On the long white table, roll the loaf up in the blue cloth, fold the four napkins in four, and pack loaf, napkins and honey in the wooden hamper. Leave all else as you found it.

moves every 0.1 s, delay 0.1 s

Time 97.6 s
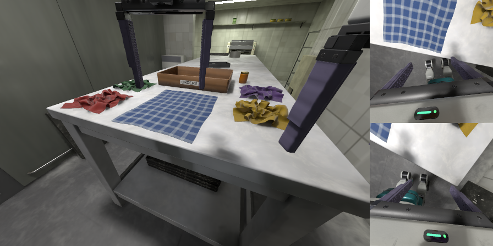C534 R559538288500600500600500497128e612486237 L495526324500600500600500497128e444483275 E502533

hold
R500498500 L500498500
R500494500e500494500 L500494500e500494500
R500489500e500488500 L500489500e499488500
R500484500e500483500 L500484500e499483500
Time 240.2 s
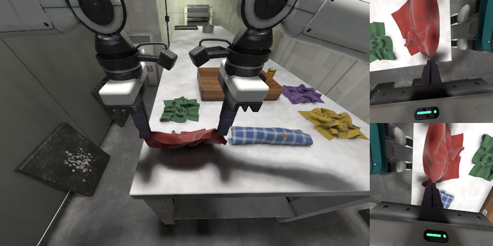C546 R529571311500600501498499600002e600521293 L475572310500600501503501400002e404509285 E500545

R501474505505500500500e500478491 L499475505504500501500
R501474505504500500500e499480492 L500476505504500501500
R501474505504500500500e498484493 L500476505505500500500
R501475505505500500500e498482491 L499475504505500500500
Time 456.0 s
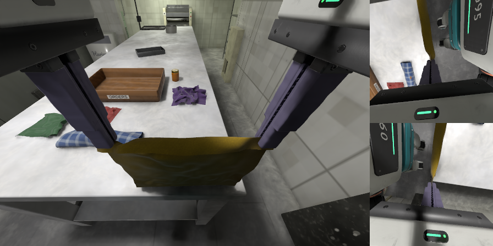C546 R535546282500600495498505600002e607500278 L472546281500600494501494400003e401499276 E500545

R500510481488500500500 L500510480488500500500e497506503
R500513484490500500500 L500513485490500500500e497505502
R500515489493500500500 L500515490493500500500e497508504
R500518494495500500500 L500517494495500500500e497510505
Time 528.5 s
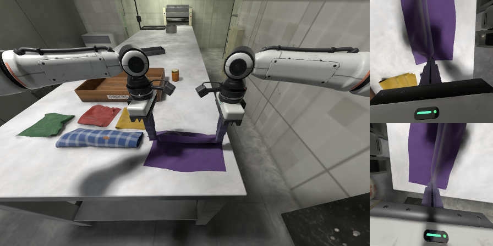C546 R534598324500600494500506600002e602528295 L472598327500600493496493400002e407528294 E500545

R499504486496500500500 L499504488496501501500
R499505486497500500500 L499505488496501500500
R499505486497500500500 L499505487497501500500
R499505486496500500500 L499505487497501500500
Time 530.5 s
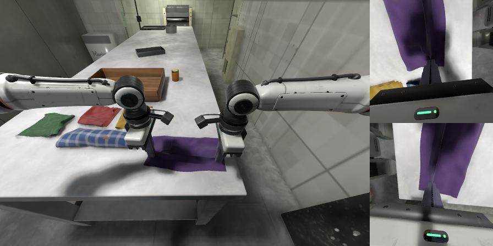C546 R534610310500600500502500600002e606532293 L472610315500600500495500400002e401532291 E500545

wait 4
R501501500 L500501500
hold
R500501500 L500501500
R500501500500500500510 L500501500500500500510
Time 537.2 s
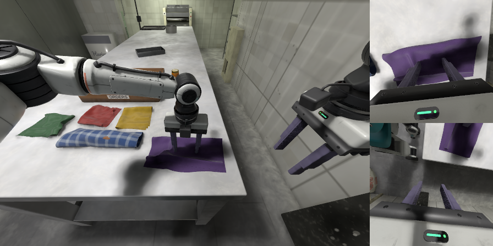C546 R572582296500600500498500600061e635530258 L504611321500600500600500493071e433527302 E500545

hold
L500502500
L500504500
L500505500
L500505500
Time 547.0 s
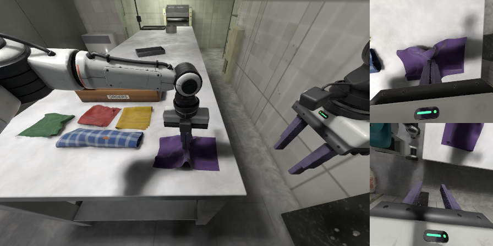C546 R572582296500600500498500600061e635530258 L504603321500600500600500493003e432525302 E500545

L500477502499501500500
L499476501e500486496
L499476501500501500500
L499477502500502501500
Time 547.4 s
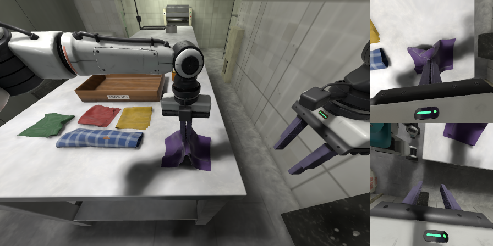C546 R572582296500600500498500600061e635530258 L504593321500600499600499492003e432520300 E500545

L499481505501506501500
L499484509502511500500
L498485512502513500500
L497486512502513501500
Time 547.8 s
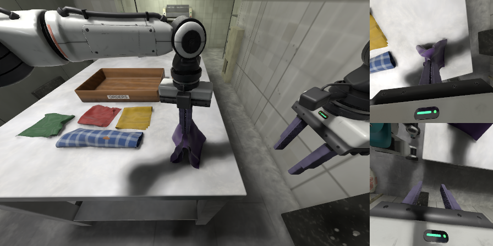C546 R572582296500600500498500600061e635530258 L503584323500600501598500483003e432516299 E500545

L497486512502514501500
L498487513502514501500
L497488514502514501500
L497490514502514501500
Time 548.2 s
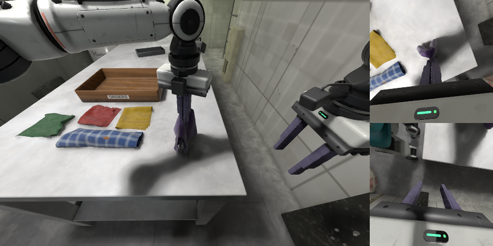C546 R572582296500600500498500600061e635530258 L502578329499600503593502463003e433515299 E500545

L496494516503514501500
L495498518504513502500
L495499519504513502500
L496499519504514502500e502499500
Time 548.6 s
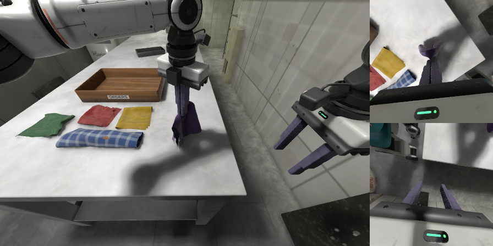C546 R572582296500600500498500600061e635530258 L500575336498600508583506444003e434515299 E500545

L496499519504514502500e501499500
L495499519504513502500
L495499519503513501500
L495499520504513502500
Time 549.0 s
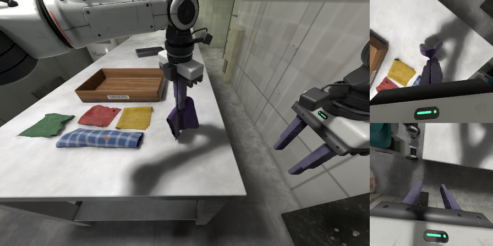C546 R572583296500600500498500600061e635530258 L498575344498599513569511428003e434515299 E500545

L495499519504513502500
L496499519504514502500
L496499520504514502500
L495500520504513503500
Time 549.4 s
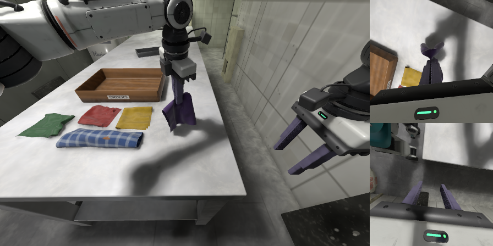C546 R572583296500600500498500600061e635530258 L496574353498598519552517416003e434517300 E500545

L496501520504513503500
L496501520504513504500e505499500
L496500520504513504500
L496499521505513504500
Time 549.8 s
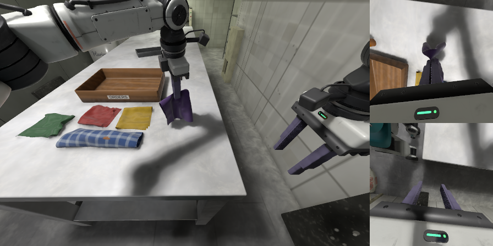C546 R572583296500600500498500600061e635530258 L494574362498597524533524409003e436518300 E500545

L496501521505513504500
L496501520504513503500
L496500521504513503500
L496500519504512504500
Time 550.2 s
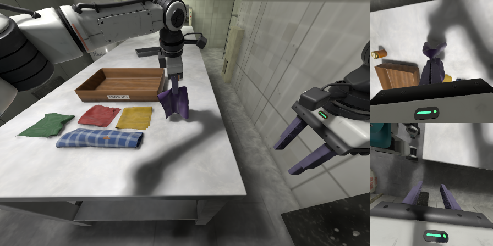C546 R572582296500600500498500600061e635530258 L492574371498595531513531406003e437519301 E500545

L498500512503507502500
hold
hold
hold
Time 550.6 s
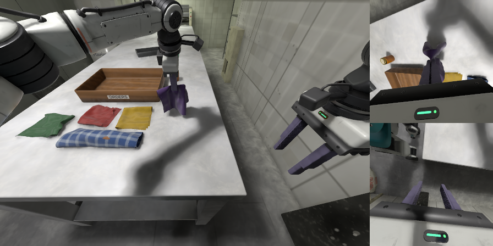C546 R572582296500600500498500600061e635530258 L491574376499594534501534406003e438520301 E500545

hold
hold
hold
hold
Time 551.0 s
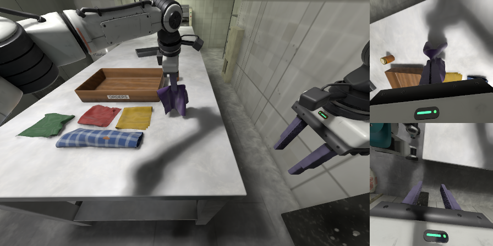C546 R572582296500600500498500600061e635530258 L491574376499594534501534406003e438520301 E500545

hold
hold
hold
hold
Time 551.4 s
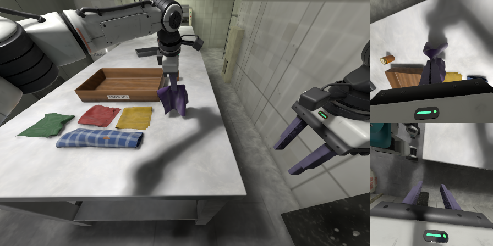C546 R572582296500600500498500600061e635530258 L491574376499594534501534406003e438520301 E500545

hold
hold
hold
L500504493501500500500
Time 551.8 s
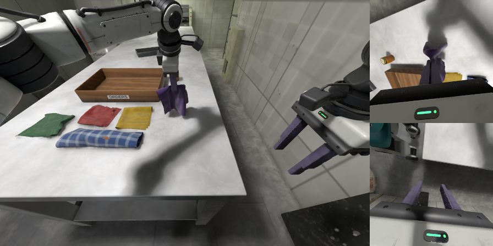C546 R572582296500600500498500600061e635530258 L491574376499594534501534406003e438520301 E500545

L500507487502500500500
R500500500 L500508485503500500500
L500508485503501500500e484497497
L500509485503500500500e485496496
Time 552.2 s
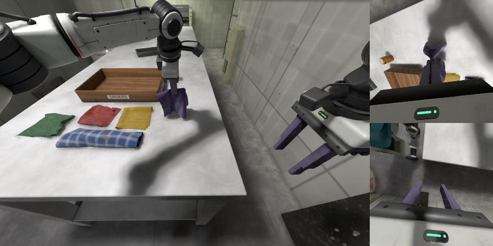C546 R572582296500600500498500600061e635530258 L491577372499593537501537407003e433520301 E500545

L500509485503500499500
L500509485502500499500
L500509486501500500500
L500510486501500501500
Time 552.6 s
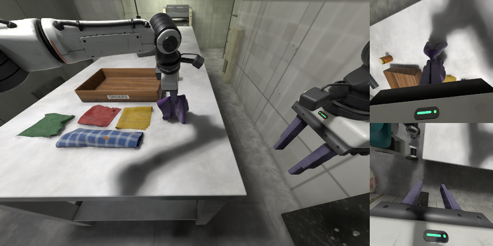C546 R572583296500600500498500600061e635530258 L491581365500591542501542409003e426519299 E500545

L500511486502500500500
L500510486502500500500
L500510486502500500500
L500510486
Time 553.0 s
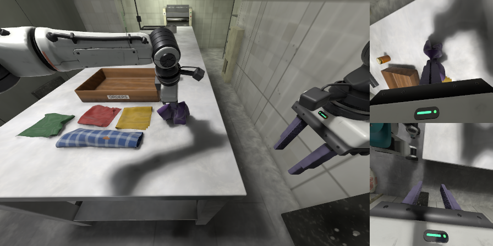C546 R572583296500600500498500600061e635530258 L491585359499590545501545410003e423520298 E500545

L500510486502500500500
L500510486502500500500
L500511486502500500500
L500510486
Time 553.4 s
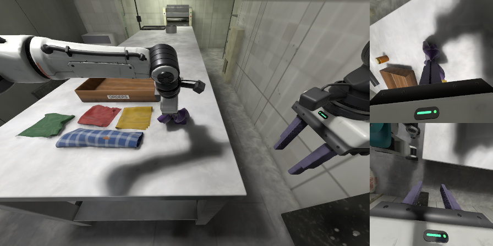C546 R572583296500600500498500600061e635530258 L491590353499588547501547412003e421521298 E500545

L500510486502500500500e498499499
L500510486
L500510486502500500500
L500510486502500500500
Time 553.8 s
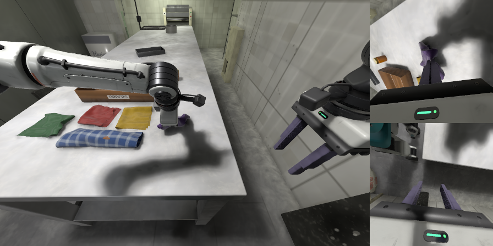C546 R572582296500600500498500600061e635530258 L492594347499586550501550414003e420521298 E500545

L500510486502500501500
L500510485502500501500
L500510485502500500500
L500510486
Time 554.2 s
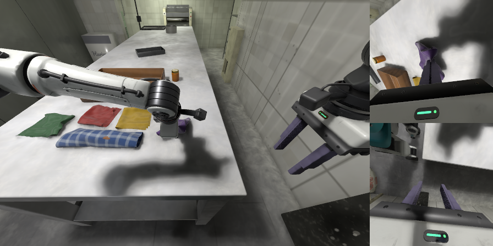C546 R572582296500600500498500600061e635530258 L492598340499585553501553415003e420523298 E500545

L500510486502500500500
L500509485
L500509485502500500500
L500509485502500500500
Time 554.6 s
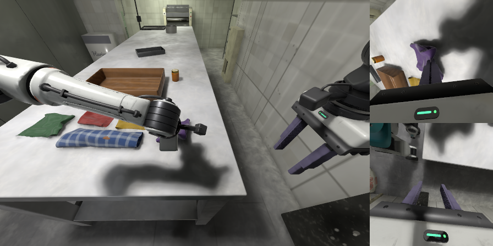C546 R572582296500600500498500600061e635530258 L492603334499583556501556417003e420525299 E500545

L500508485502501500500
L500507484502501500500e506502502
L500507484e508501502
L500507484501499500500e510502502
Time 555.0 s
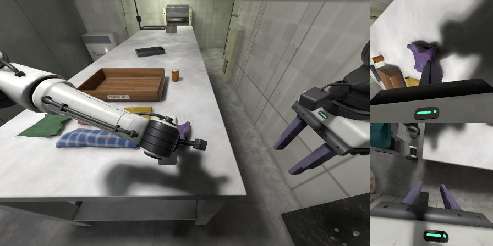C546 R572583296500600500498500600061e635530258 L492606327500581559501559419003e422527300 E500545

L500507485502500500500e510504502
L500503491e504503502
L500501497
hold
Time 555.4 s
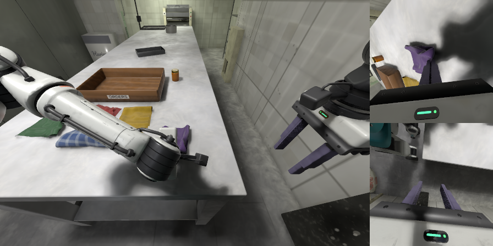C546 R572582296500600500498500600061e635530258 L492609321500580561501561420003e425528301 E500545

hold
L500499501500499500507
L500498503500499500512
L500498503
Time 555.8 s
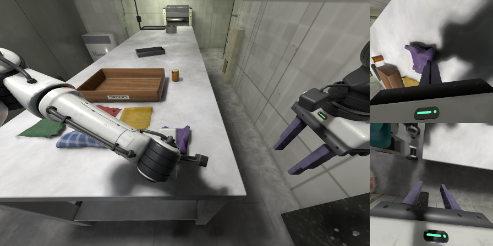C546 R572583296500600500498500600061e635530258 L492609321499580560501560420003e425528301 E500545

L500498503500500501509
L500498503
L500498502
L500498500
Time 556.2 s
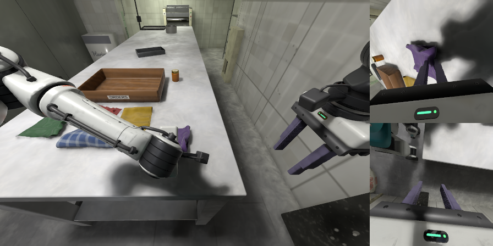C546 R572583296500600500498500600061e635530258 L492608323498580560501560420020e425527301 E500545

L500497499
L500497499
L500498499
L500499499
